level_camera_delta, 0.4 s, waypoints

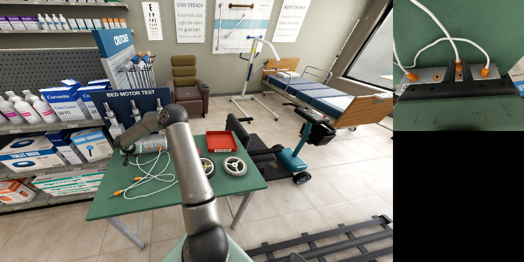R -382 657 569, -7 91 40, -98 0 -17, 14. Base. Camera 706, 0 62 78, 100 0 0

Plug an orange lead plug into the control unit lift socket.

R498500510500500500486 B500500500
